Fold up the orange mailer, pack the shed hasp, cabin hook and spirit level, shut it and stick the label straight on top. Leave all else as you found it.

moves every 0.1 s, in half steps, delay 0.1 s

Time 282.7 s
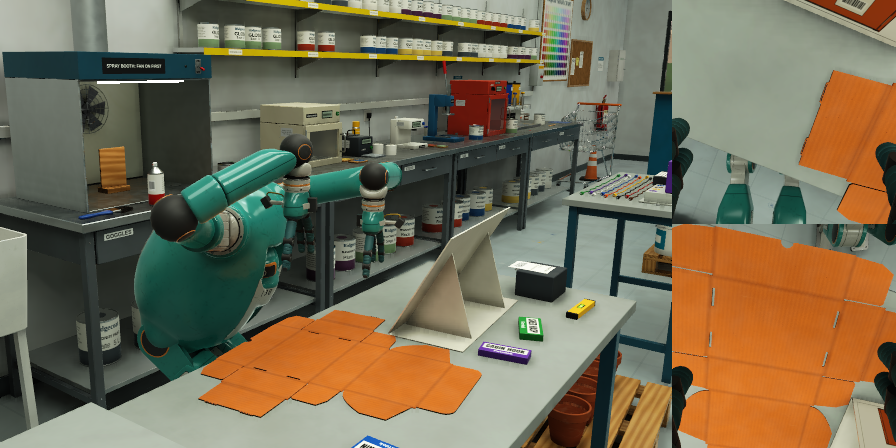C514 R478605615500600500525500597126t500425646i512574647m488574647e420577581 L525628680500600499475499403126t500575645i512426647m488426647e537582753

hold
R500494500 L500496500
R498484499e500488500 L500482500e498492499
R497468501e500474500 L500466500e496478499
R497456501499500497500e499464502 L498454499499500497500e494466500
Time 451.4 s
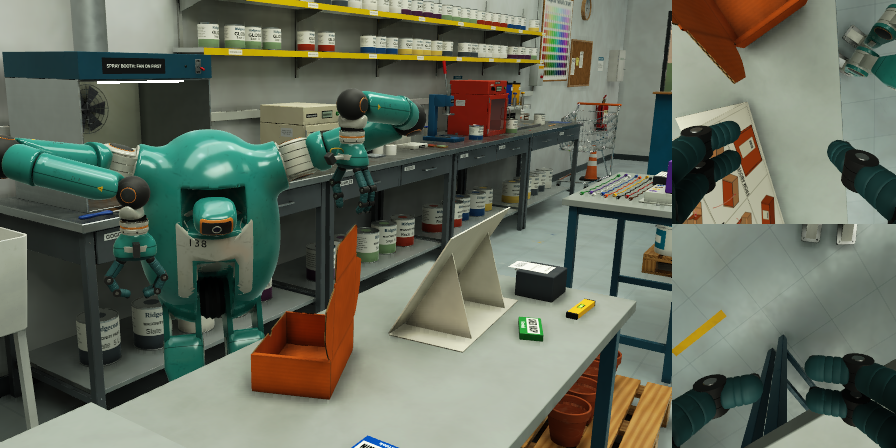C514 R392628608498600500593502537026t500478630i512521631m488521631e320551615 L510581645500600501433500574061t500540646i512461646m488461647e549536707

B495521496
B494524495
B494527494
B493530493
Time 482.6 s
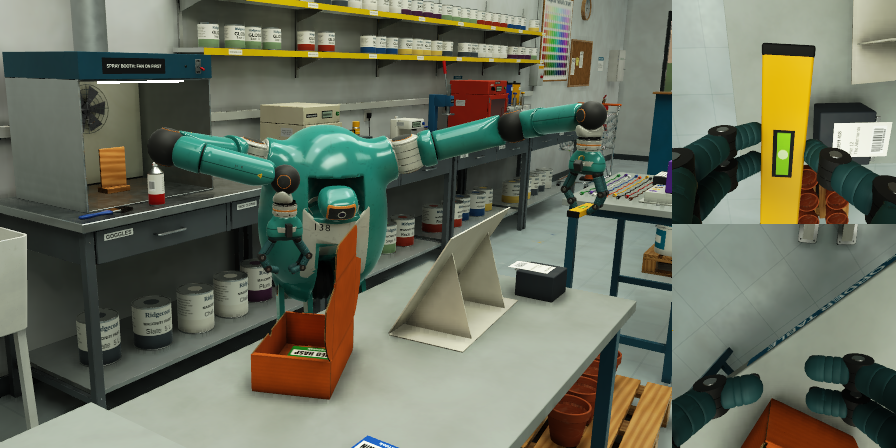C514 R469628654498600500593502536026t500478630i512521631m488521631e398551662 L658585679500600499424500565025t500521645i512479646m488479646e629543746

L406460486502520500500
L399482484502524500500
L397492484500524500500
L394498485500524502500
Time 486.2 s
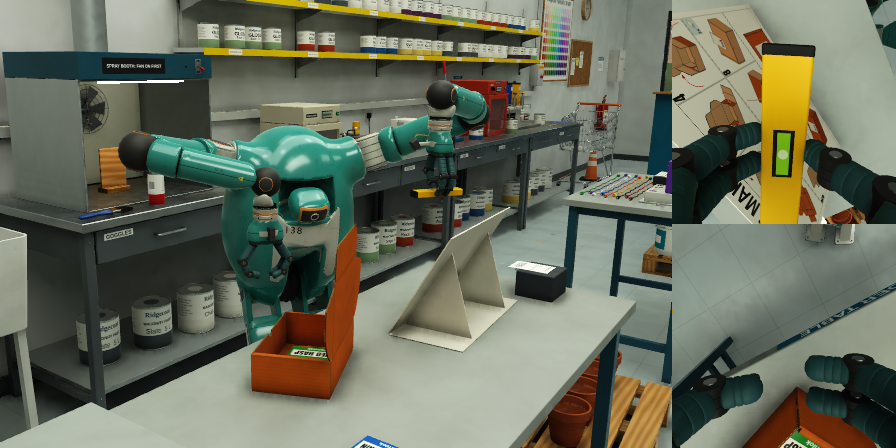C514 R458628643498600499587502549026t500478630i512521631m488521631e386551640 L564576673500600500463500593025t500521645i512479646m488479646e596534738

B500470523
B500469523
B500467525
B500467526
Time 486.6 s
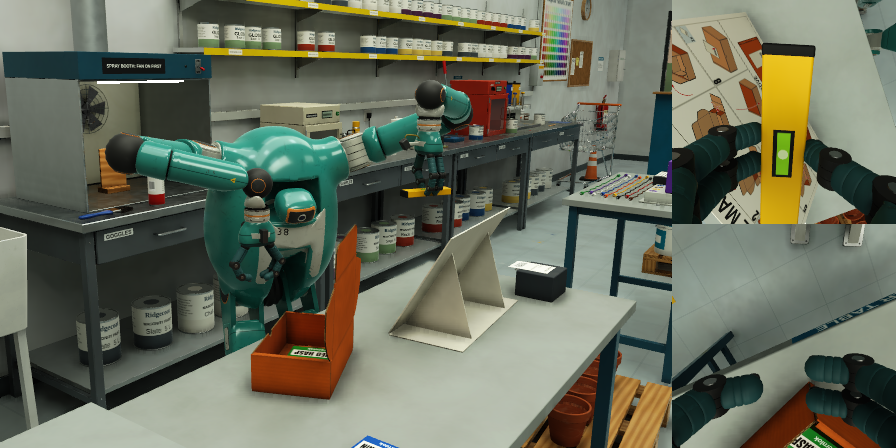C514 R453628638498600499583502555026t500478630i512521631m488521631e382551630 L557576675500600500457500590025t500521645i512479646m488479646e585534742

B500466526
B500465526
B501465527
B501464528
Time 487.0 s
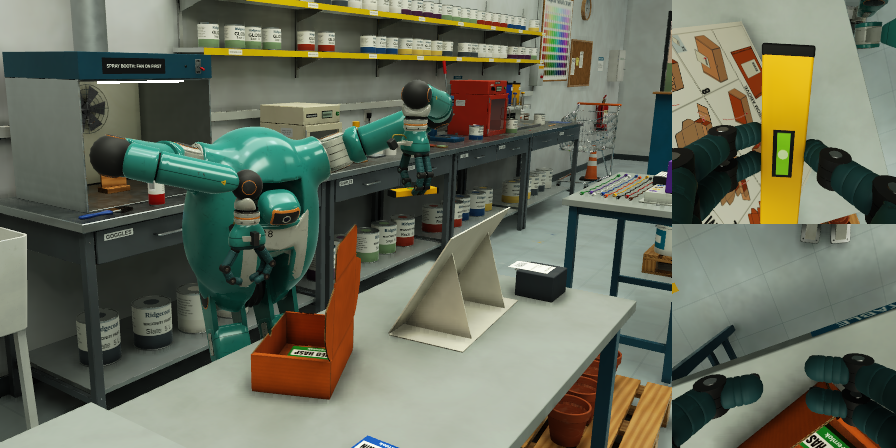C514 R448628631498600499578502562026t500478630i512521631m488521631e377551617 L548576676500600500450500586025t500521645i512479646m488479646e571534746

B500463529
B500462529
B500461529
B500461530
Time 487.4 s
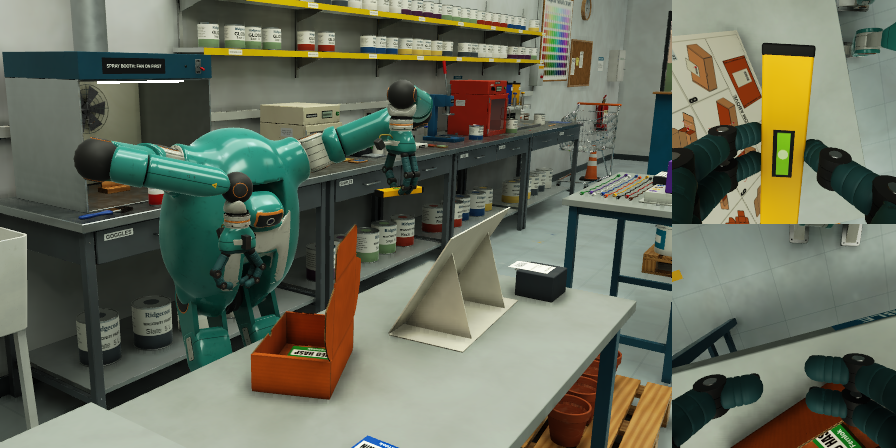C514 R443628623498600499573502569026t500478630i512521631m488521631e374551603 L539576677500600500442500582025t500521645i512479646m488479646e555534748

B500461530
B500460531
B501460531
B501460531
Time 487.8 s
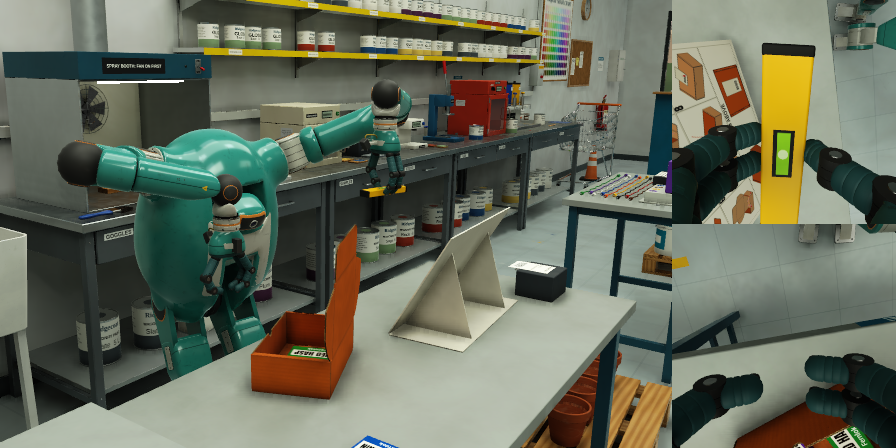C514 R439628614498600499566502575026t500478630i512521631m488521631e372551588 L529576677500600500435500576025t500521645i512479646m488479646e539534749

B500460531
B500459531
B500459531
B500460531
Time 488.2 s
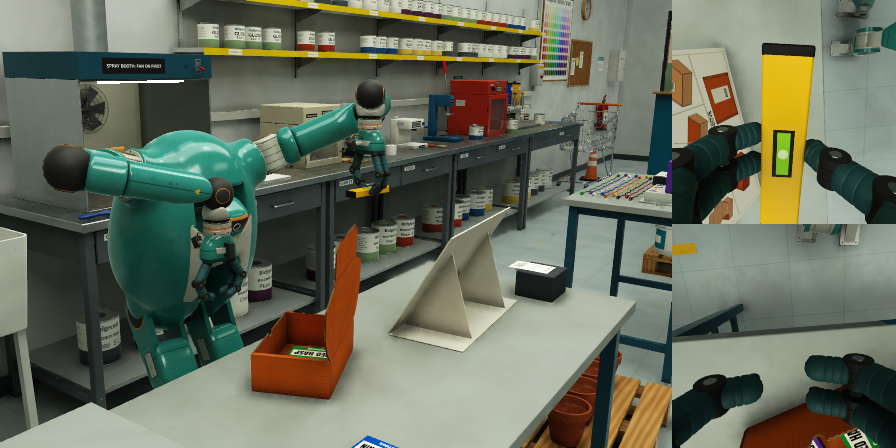C514 R435628605498600498558502581026t500478630i512521631m488521631e371551572 L520576676500600500428500569025t500521645i512479646m488479646e522534749

B500461530
B501460530
B501461530
B500461530
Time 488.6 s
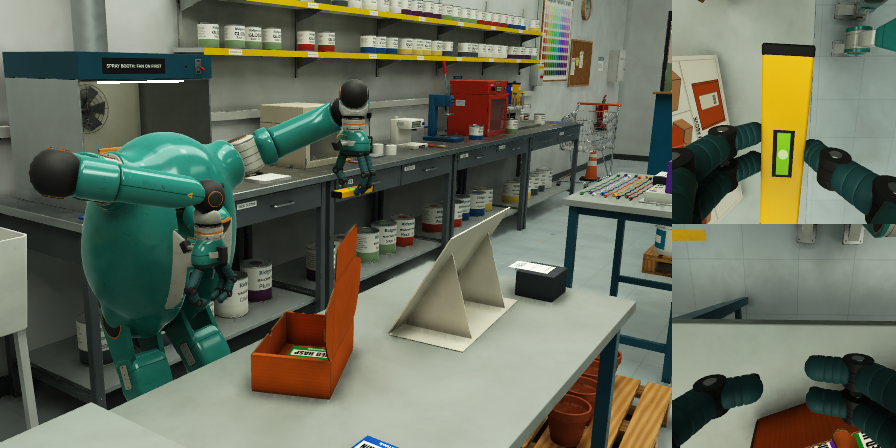C514 R433628595498600498550503586026t500478630i512521631m488521631e372551557 L510576674500600500422500562025t500521645i512479646m488479646e505534747

B500462529
B500462529
B500462529
B500463528
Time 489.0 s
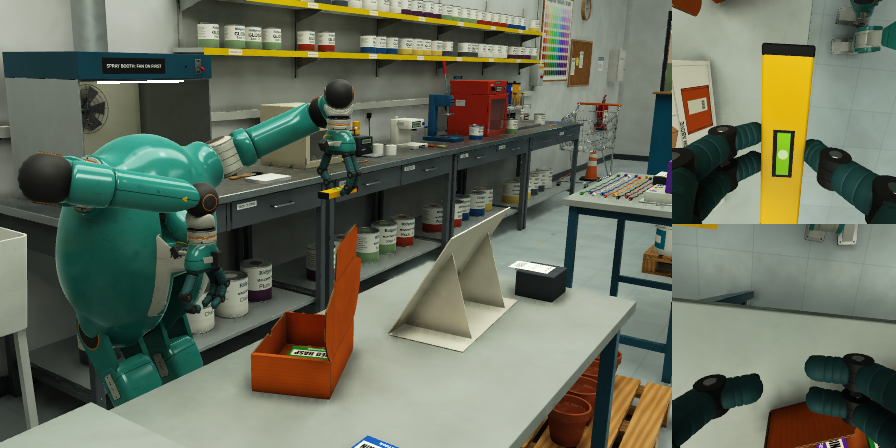C514 R431628586498600498542502591026t500478630i512521631m488521631e374551542 L501576671500600500416500555025t500521645i512479646m488479646e490534743

B500465527
B500465527
B500466526
B501467526
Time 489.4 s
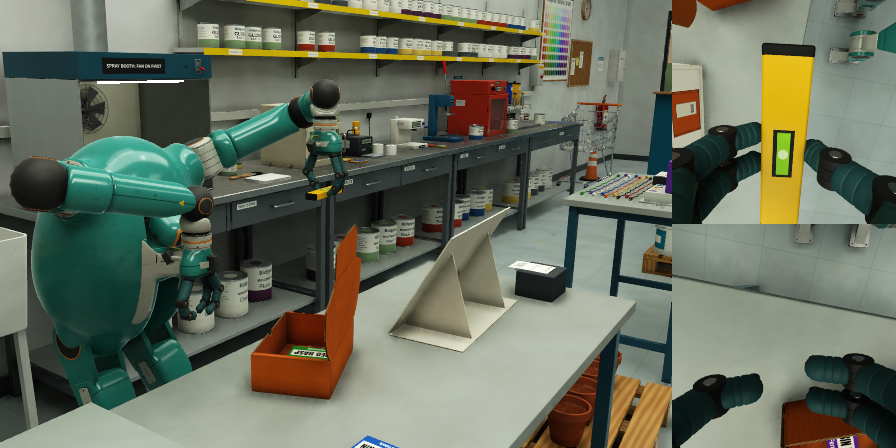C514 R430628577499600498534502594026t500478630i512521631m488521631e377551528 L492576668500600500412500547025t500521645i512479646m488479646e475534739

B501468525
B500469524
B500470523
B500471522
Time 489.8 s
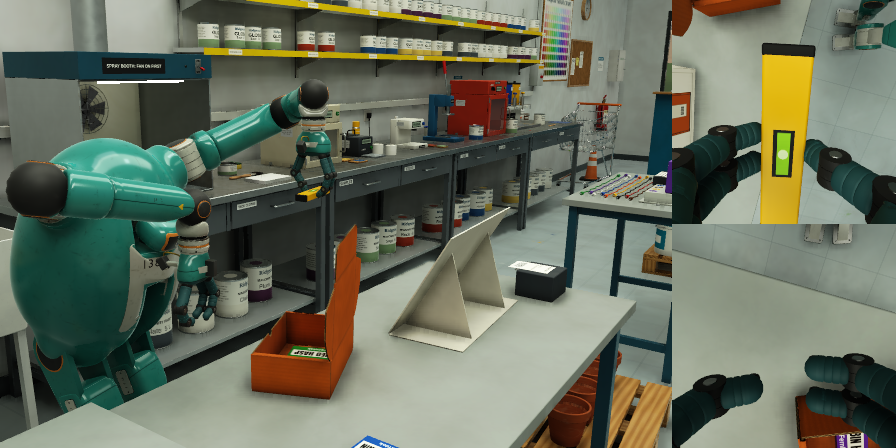C514 R431628569499600498527502596026t500478630i512521631m488521631e382551516 L485576664500600500408500540025t500521645i512479646m488479646e463534734

B500472521
B500473520
B500475519
B499476518
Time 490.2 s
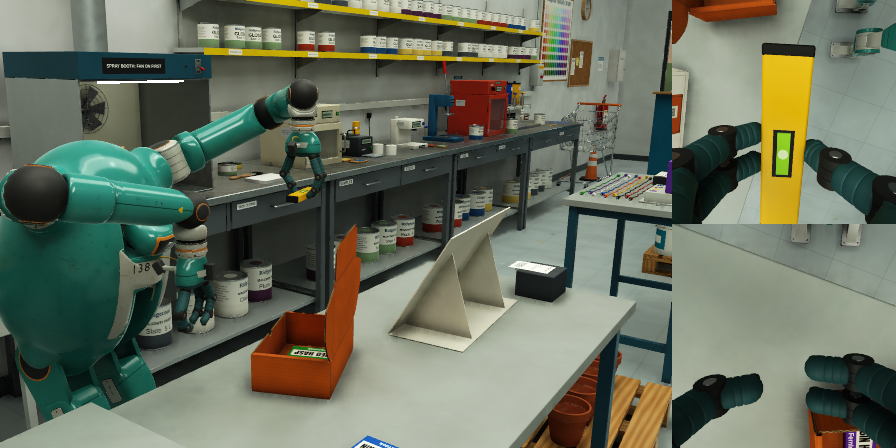C514 R431628562499600498521502598026t500478630i512521631m488521631e386551506 L479576661500600500406500534025t500521645i512479646m488479646e452534728

B499478517
B500480516
B500481515
B500482514
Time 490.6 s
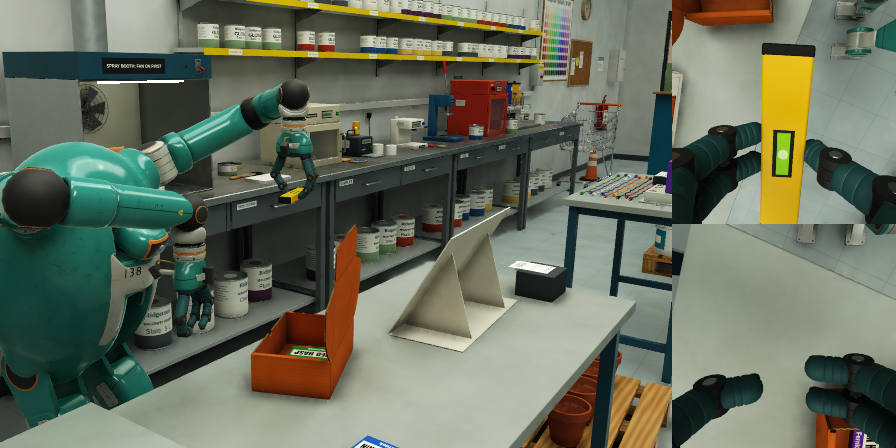C514 R431628556499600498515502599026t500478630i512521631m488521631e389551498 L474576658500600500404500529025t500521645i512479646m488479646e444534724

Lt500487496i500512496m500512496 B500484512
B500485511
B500487510
B500489509
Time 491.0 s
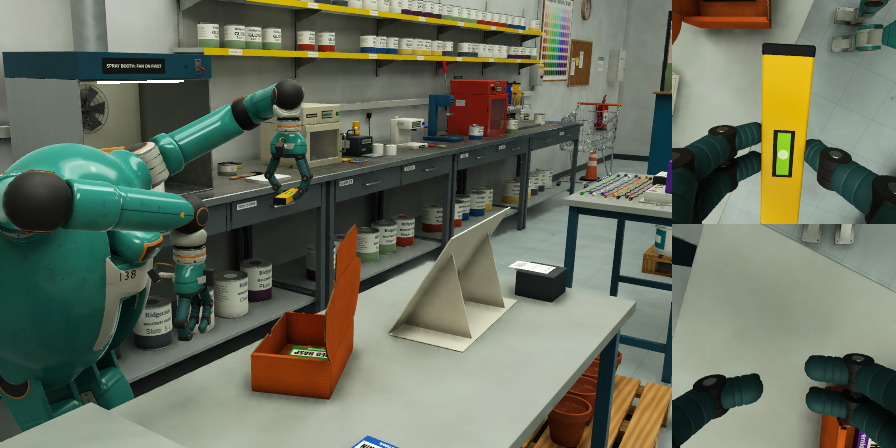C514 R432628552499600498512502599026t500478630i512521631m488521631e392551493 L471576655500600500403500525025t500521645i512479646m488479646e438534720

B500491507
B500492506
B500494505
B500495503
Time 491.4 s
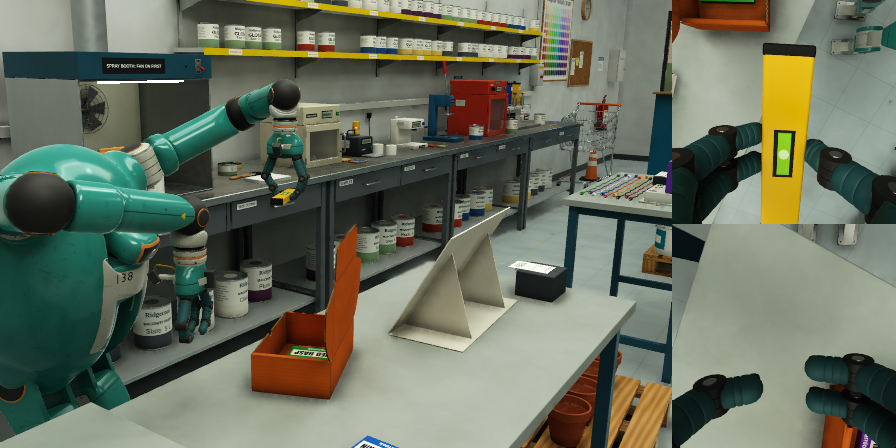C514 R433628550499600498509502600026t500478630i512521631m488521631e394551489 L469576654500600500403500523025t500521645i512479646m488479646e435534718

B500497502
hold
hold
hold
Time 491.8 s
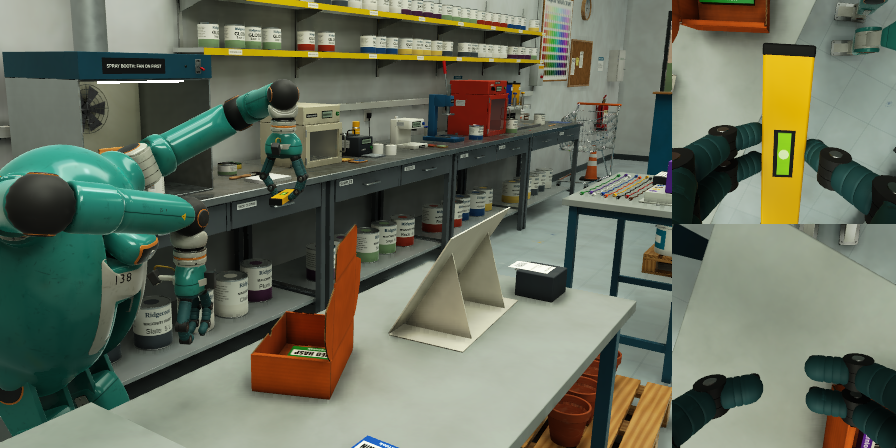C514 R433628549499600498508502600026t500478630i512521631m488521631e395551488 L469576653500600500403500522025t500521645i512479646m488479646e434534717

L507526466
L514552430
L519564414
L519562414
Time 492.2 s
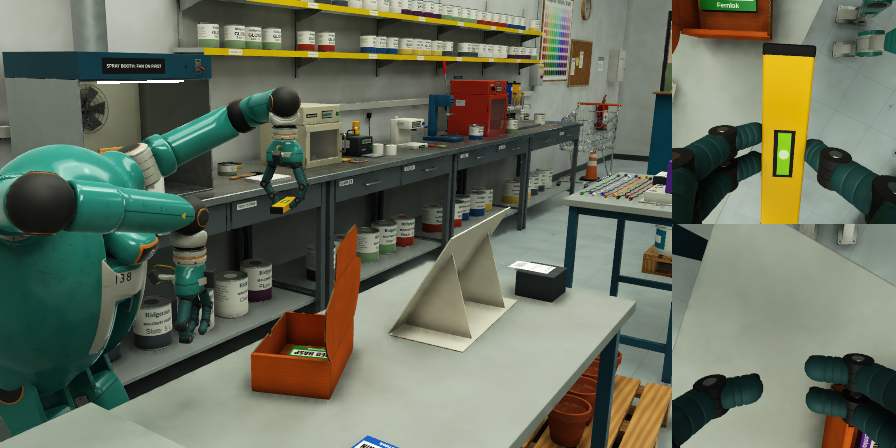C514 R433628549499600498508502600026t500478630i512521631m488521631e395551488 L470582646500600500402500522025t500521646i512479646m488479646e438536712

L516562419
L516560419e537520431
L516560419e532520428
L518562419
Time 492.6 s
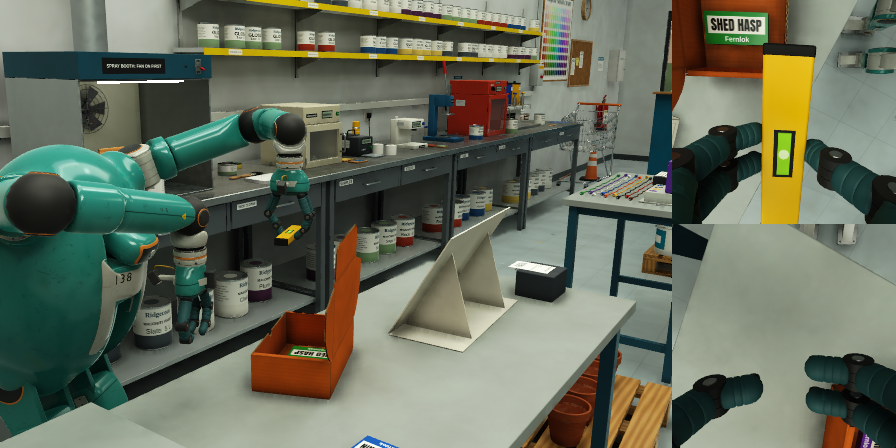C514 R433628549499600498508503600026t500478630i512521631m488521631e395551488 L474595627500600500402500522025t500521646i512479646m488479646e448541697

L518562419
L516564419
L516560421
L519560425
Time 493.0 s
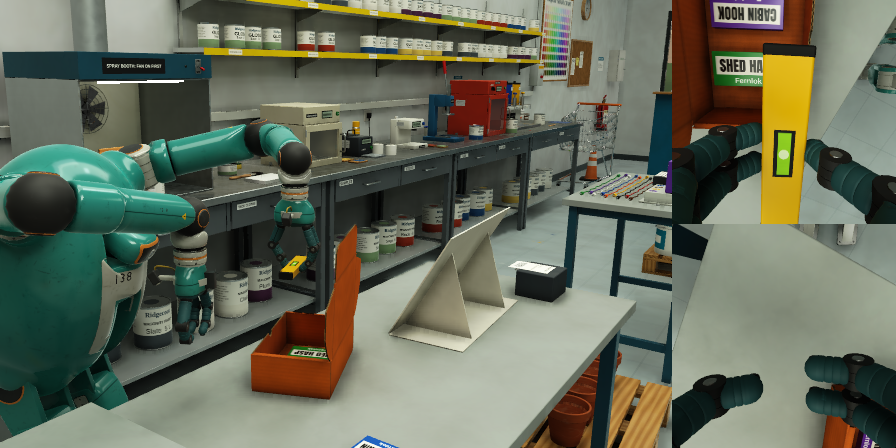C514 R433628549499600498508502600026t500478630i512521631m488521631e395551488 L478609609499600500402499522025t500521646i512479646m488479646e454548680

L523560432
L524564440e502536430
L521568453e500536443
L516570468
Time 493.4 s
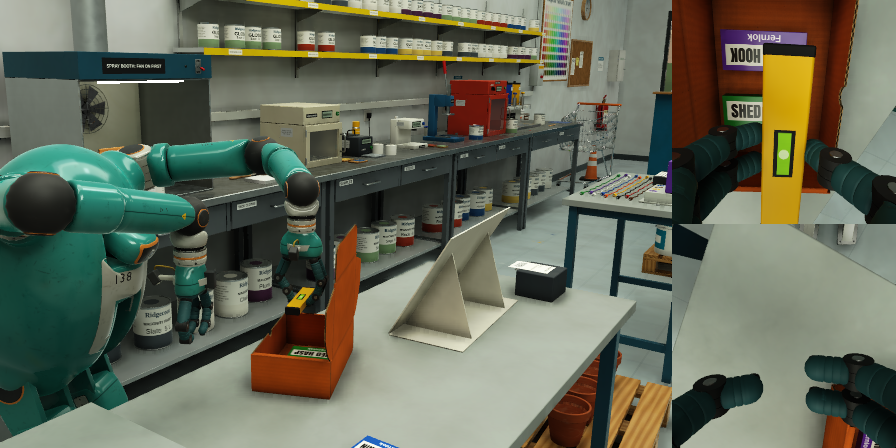C514 R433628549499600498508502600026t500478630i512521631m488521631e395551488 L483623594499600500402499522025t500521646i512479646m488479646e456557663

L509574484
L505574495
L502572500
L500564500
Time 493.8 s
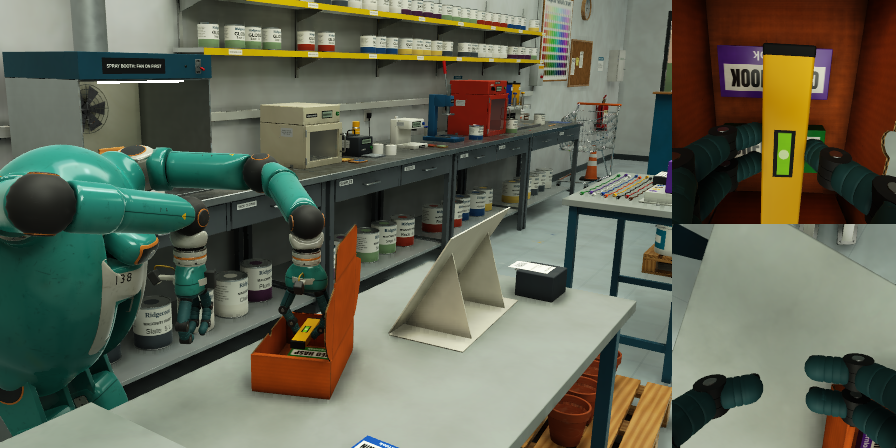C514 R433628549499600498508502600026t500478630i512521631m488521631e395551488 L486639589500600500402500522025t500521646i512479646m488479646e455567656

L498548500
L498530500
L500514500
hold
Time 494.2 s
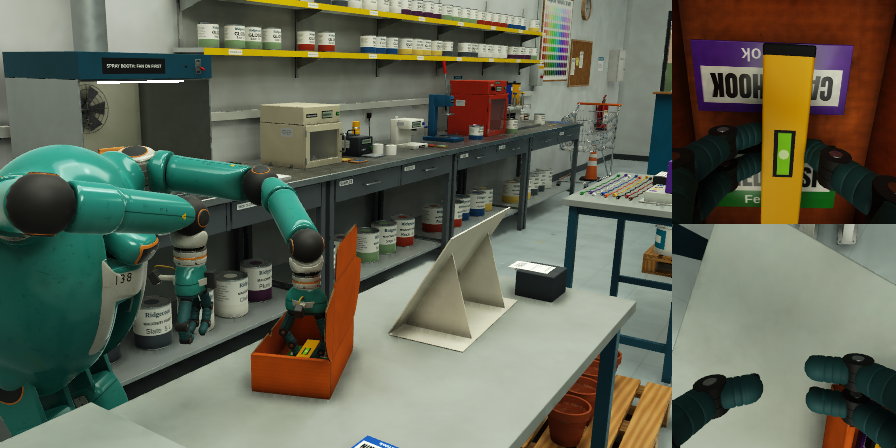C514 R433628549499600498508502600026t500478630i512521631m488521631e395551488 L486650589500600500402500522025t500521646i512479646m488479646e455573655

hold
hold
L500502500
hold
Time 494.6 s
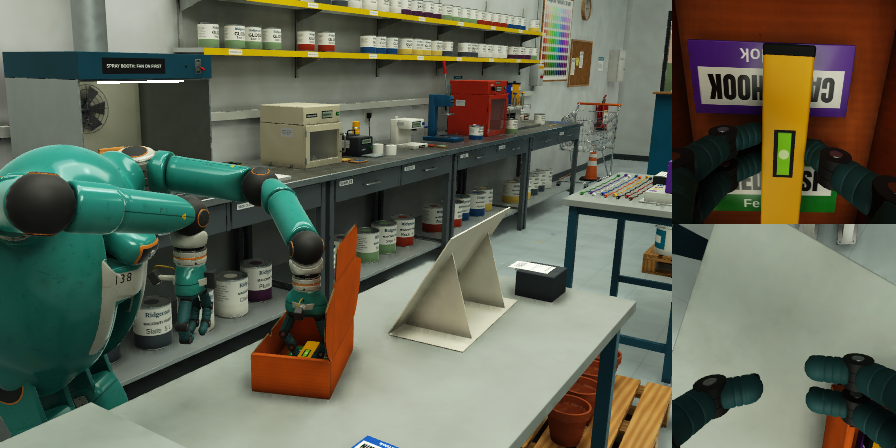C514 R433628549499600498508502600026t500478630i512521631m488521631e395551488 L486651589500600500402500522025t500521646i512479646m488479646e455574655

hold
L500504500
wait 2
L500500500t500489497i500508498m500508498
Lt500496499i500503499m500503499
L500500500t500501500i500499500m500499500
Lt500502500i500498500m500498500
Lt500503500i500497500m500497500
Lt500504500i500496500m500496500
Lt500507500i500494500m500494500
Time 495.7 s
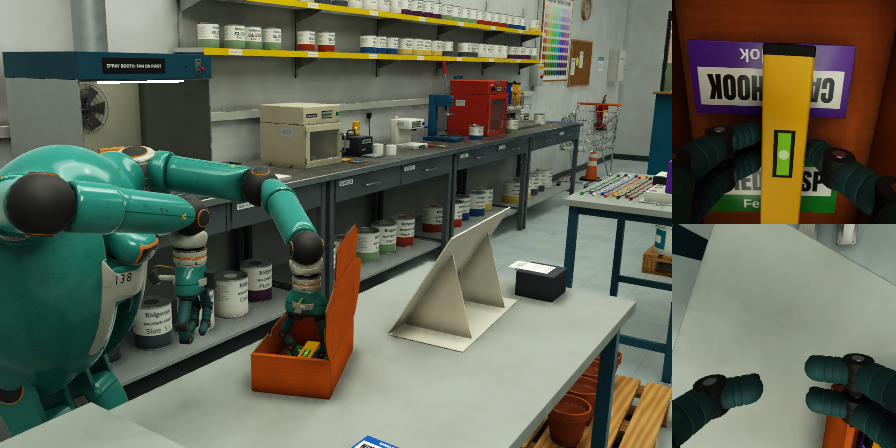C514 R433628549499600498508502600026t500478630i512521631m488521631e395551488 L486651589500600500402500522032t500525646i512475646m488476646e455574655

Li500496500m500496500
Lm500497500
Li500499500
Rt500494506i500506506m500506506
Rt500480514i500522515m500522515
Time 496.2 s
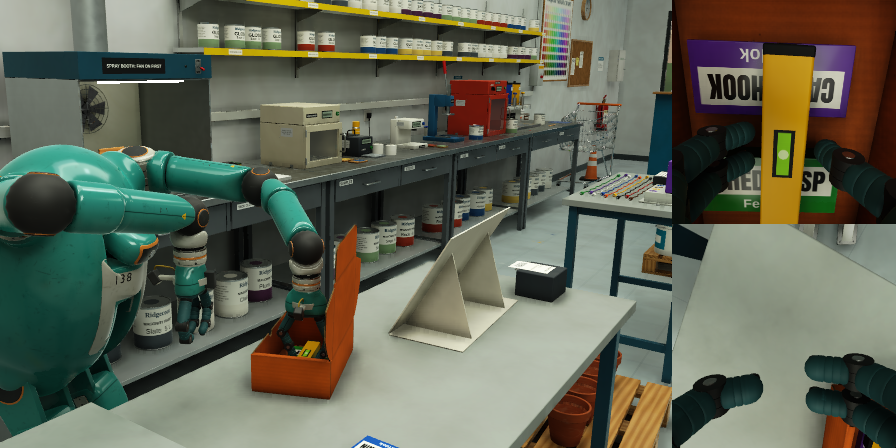C514 R433628549499600498508502600026t500478630i512521631m488521631e395551488 L486651589500600500402500522042t500530646i512472646m488471646e455574655

Rt500460517i500541516m500540516
Rt500458510i500545509m500544509
hold
Rt500483498i500515498m500515498
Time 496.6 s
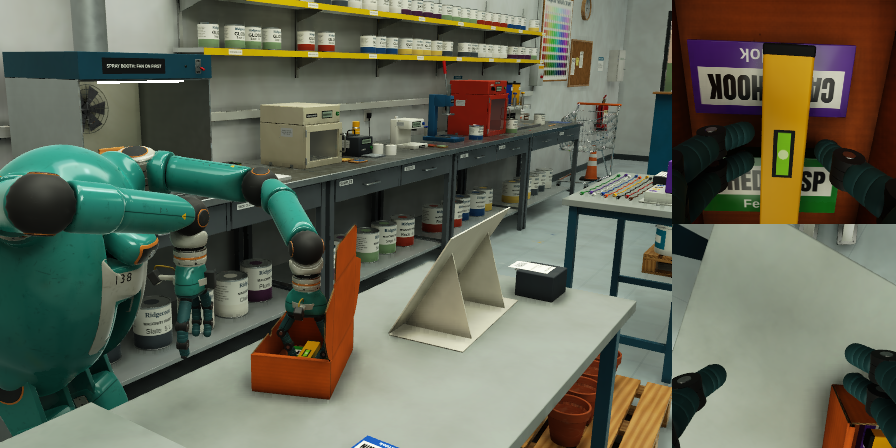C514 R433628549499600498508502600100t500442648i512559648m488559649e395551488 L486651589500600500402500522042t500531646i512471646m488471646e455574655

hold
hold
R538480498504478497500t500504500i500496500m500497500 L500458500
R578460494505458493500t500512500i500488500m500488500 L500416500
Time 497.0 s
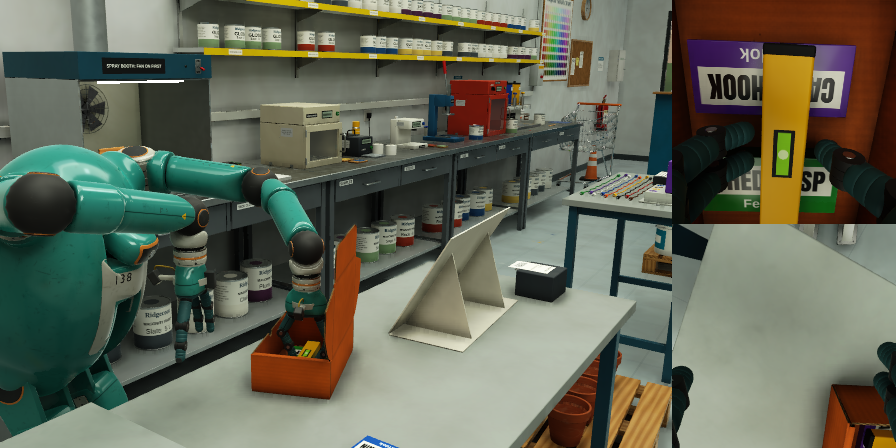C514 R433628549499600498508502600126t500425646i512574647m488573647e395551488 L486651589500600500402500522042t500531646i512471646m488471646e455574655

R593450495504450491500 L502400500500504500500
R593454495507450492500t500510499i500490499m500490499 L500406500500510500500e499442506
R593454493507450492500t500507499i500489499m500490499 L500402498500526498500
R591452493506450491500t500506500i500489500m500489500 L500400500501544496500
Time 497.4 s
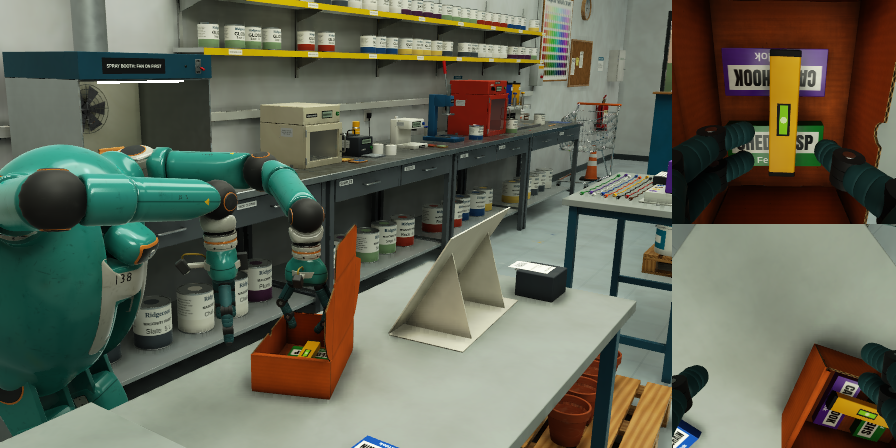C514 R452618548504600503474498596106t500438646i512561647m488561647e399550491 L486631589500600500403500526042t500531646i512471646m488471646e456562657

R591454493504448491500t500505500i500488500m500488500 L500406500501556494500
R591454493504448491500t500506500i500487500m500488500e538496533 L500410500499564494500
R593454495506450491500t500508500i500488500m500488500e541496540 L500416500499568494500
R593454493506450491500t500509500i500488500m500488500e545500548 L500418502499568494500
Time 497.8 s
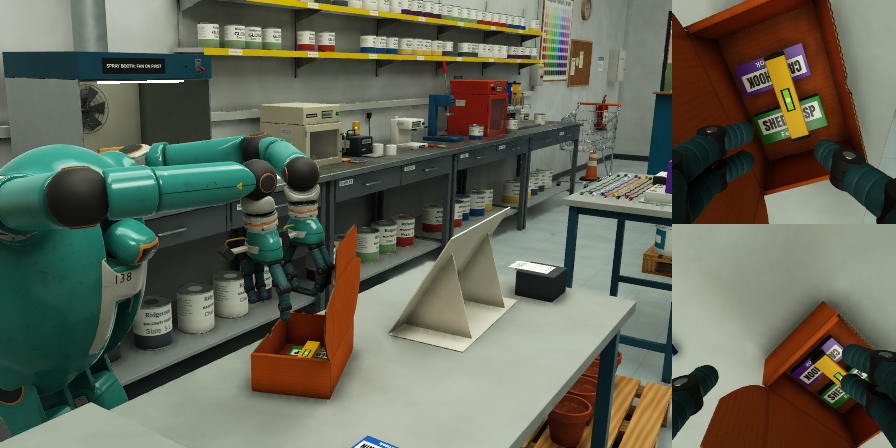C514 R472608547507599510439496579085t500445646i512547646m488547647e407550498 L485610589505600498421505561042t500531646i512471646m488471646e455552659

R593452493506450489500t500509500i500488500m500488500e549500557 L500416500499568494500
R584460493504454491500t500509500i500488500m500488500e550500565 L502424502499566494500
R552476495503470493500t500509500i500488500m500488500 L508430507499566494500
R520490498t500510500i500495500m500495500 L513438516501566494500
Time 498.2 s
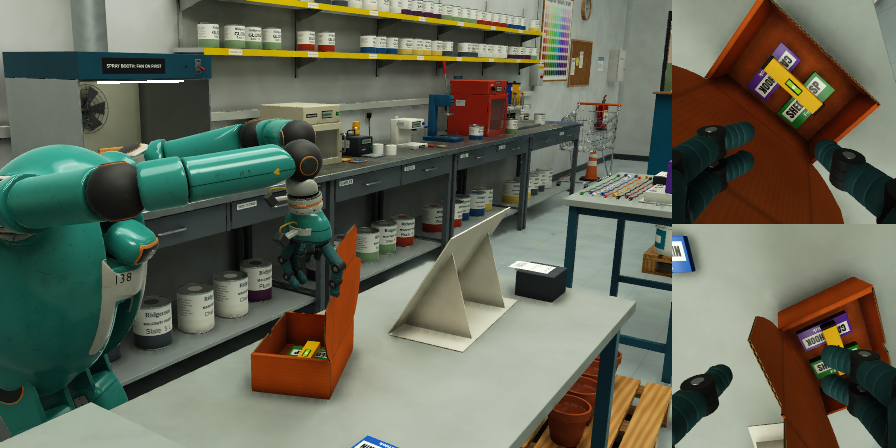C514 R492598546507598518414497552060t500456646i512532647m488533647e417550511 L486592589508599494462509592042t500531646i512471646m488471646e453544662

Rt500512500i500495500m500495500 L520450527501568494500e494482522
Rt500512500 L530464537499570494500e498490531
Rt500502500 L541482551499568494500e502502538
Rt500511497i500490498m500490498 L549498561499568494500e505514542
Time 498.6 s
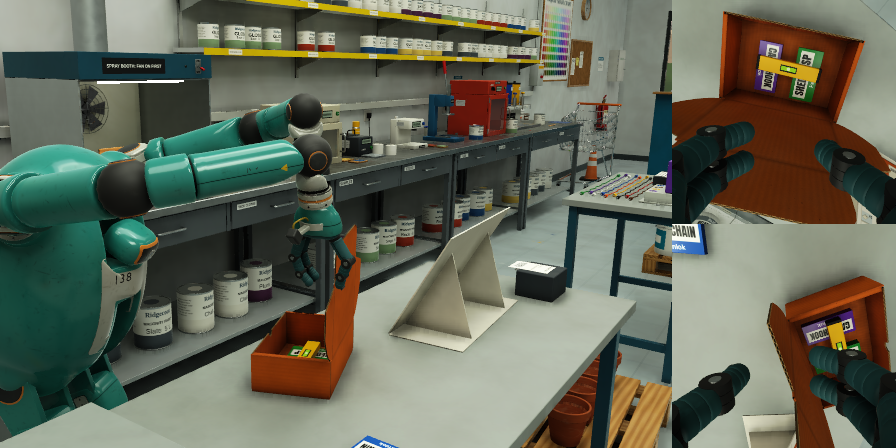C514 R495597546509598519412498547039t500469646i512525647m488525647e419549513 L490580595509599489514510599042t500531646i512471646m488471646e453540666

Rt500503500i500499500m500499500 L552496563498568492500e504512538
Rt500512497i500493498m500493498 L552502563499568494500e503514532
Rt500500501i500504501m500504501 L549512559499568494500
L547516558498570492500
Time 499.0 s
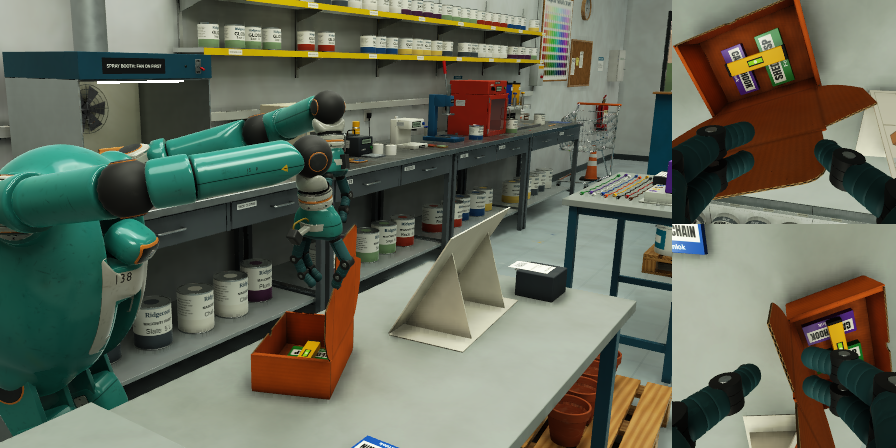C514 R495597546508598519412498548027t500476645i512520646m488520646e419550513 L501580608507598483561509579042t500531646i512471646m488471646e453543675

L541530551500570492500
L536546544500568492500
L530560537499568494500
L527564531499566494500
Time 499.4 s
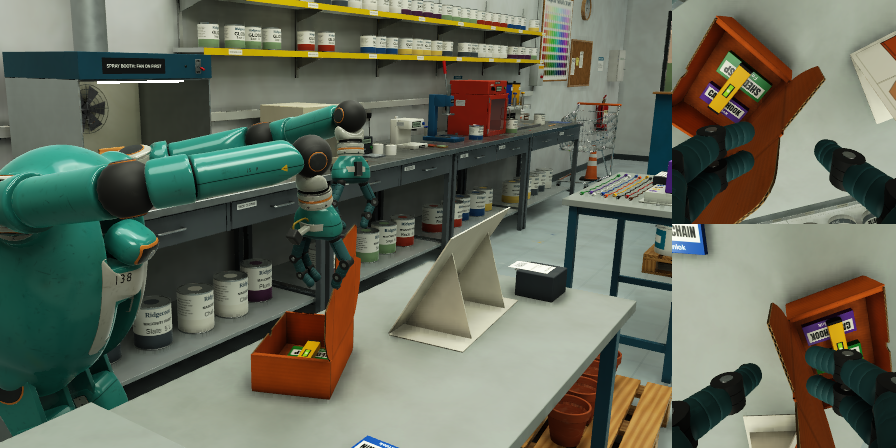C514 R495597546509598519412499548031t500475645i512523647m488524647e419550513 L510587620503598480593505538042t500531646i512471646m488471646e455549679

L516546519499544494500
L506516507
hold
hold
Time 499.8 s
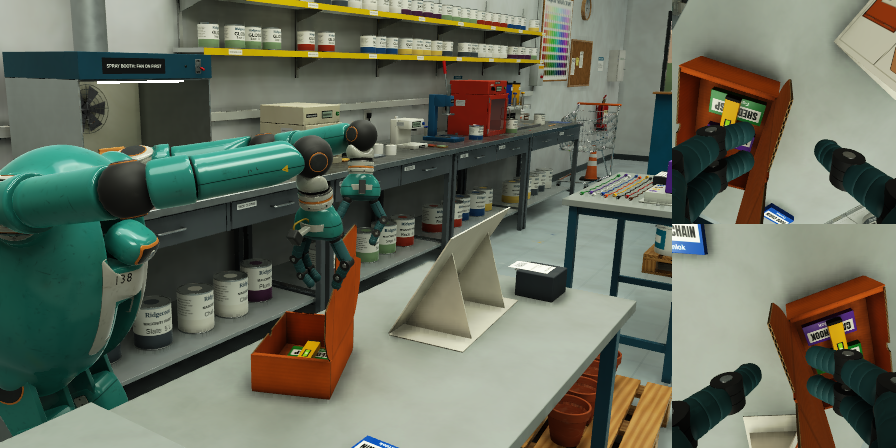C514 R495597546508598519412498548031t500475645i512523647m488524647e419550513 L514596624500598479600502507042t500531646i512471646m488471646e456555680

R499516496t500503500i500497500m500496500 L497516496t500496499i500503500m500503500
R499532494t500504499i500497499m500497499 L494530493t500494499i500505500m500505500e501508504
R499536496t500513496i500490497m500490497 L495536495t500495500e501510506
R500530498t500503499i500497499m500497499 L497530496500502500500t500496500i500505500m500504500
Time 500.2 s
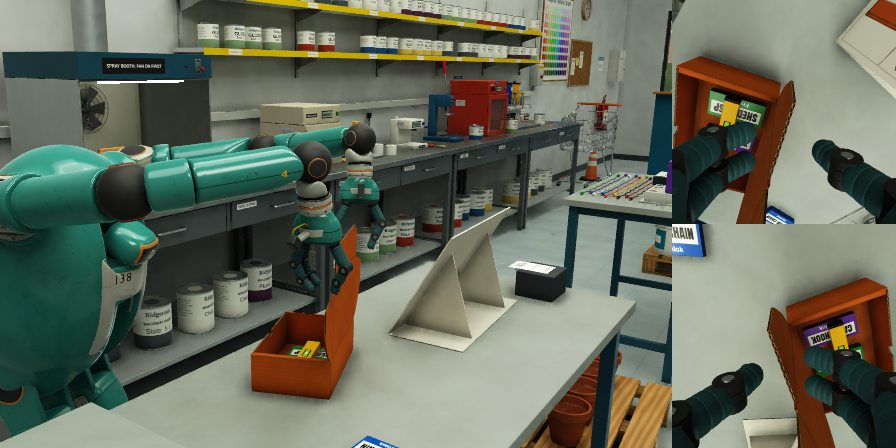C514 R495601545508598519412498548027t500477645i512522646m488522647e418551512 L514599624500598479600502507037t500528645i512473646m488473646e455556680

R498532500t500510497i500492498m500492498 L498534498t500496500i500505500m500504500
R500530502t500495503i500503502m500503502 L498530498500500500500t500499500i500501500m500501500
R500530500t500495502 L498528498t500496499i500503499m500503499
R498528502 L500526498t500498500i500501500m500502500
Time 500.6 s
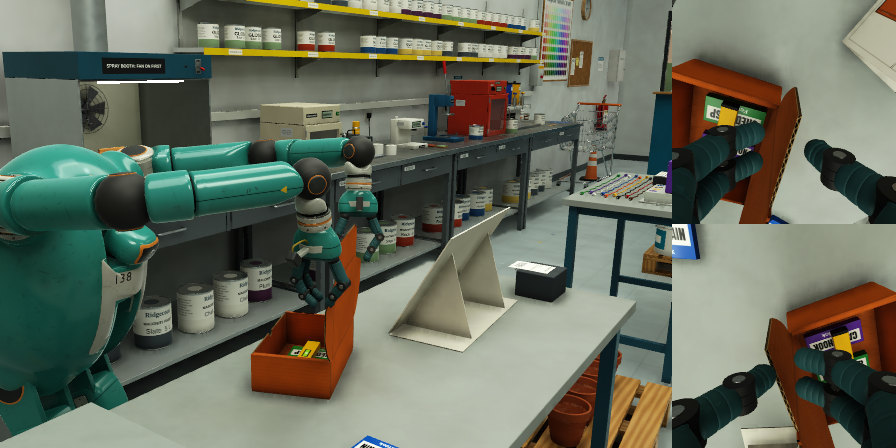C514 R495607545508598519412498548013t500485643i512515645m488515645e418555511 L513606623500598479600502506028t500523645i512479646m488478646e456559682

R500516500 L500516498t500496499i500503499m500503499
R500504500m500501500 L500506500t500492498i500507499m500506499
Lt500499500i500501500m500501500
Lt500495499i500504500m500504500
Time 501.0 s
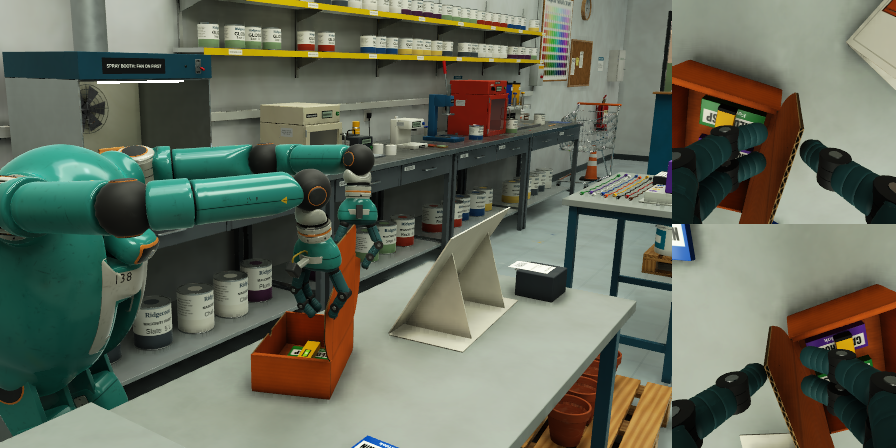C514 R494611546508598519412498548023t500479645i512519647m488520647e418557510 L513610623500598479600502506020t500518644i512482646m488481645e456561682

Lt500504501i500497501m500498501
Lt500504501i500497501
hold
R500498500
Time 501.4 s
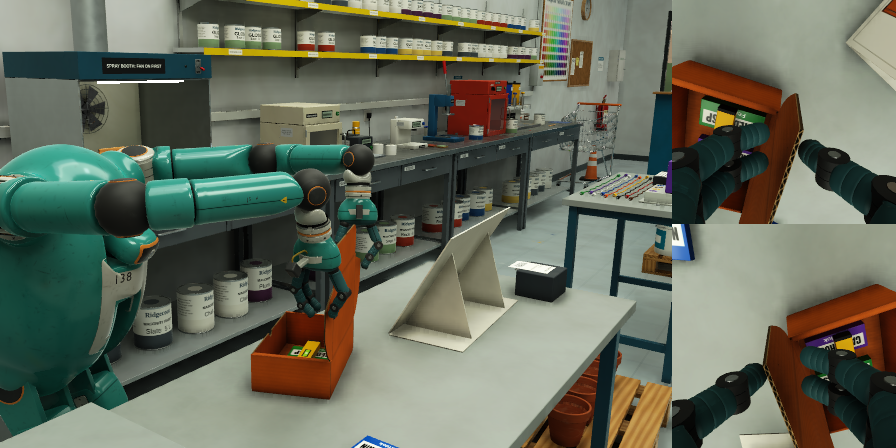C514 R494611546508598519412498548023t500479645i512519647m488520647e418557510 L513610623500598479600502506021t500520645i512481646m488481646e456561682

hold
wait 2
Rt500504500i500495500m500495500 L498500500t500496500i500505500m500504500
R498500500
R496500501t500504500i500495500m500495500 L496500501i500505500m500504500
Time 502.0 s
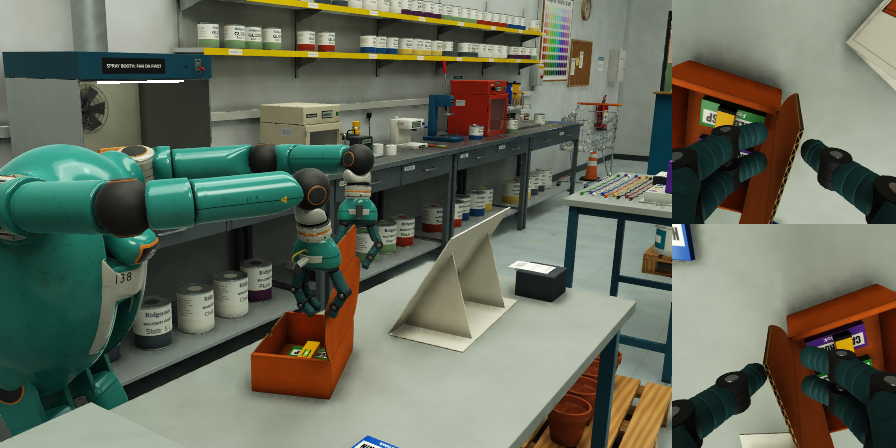C514 R494611546508598519412498548022t500480645i512519647m488519647e418557510 L513610623500598479600502506022t500520645i512481647m488481646e456561682

R494500501t500504500i500494500m500495500 L494500501t500496500i500505500m500504500
R495500503t500505500i500495500m500495500 L494500501i500505500m500504500
R493498504t500502500i500494500m500495500 L494500501t500496500i500505500m500504500
R492498502t500499500i500494500m500494500 L492500502t500496501i500505500m500504501
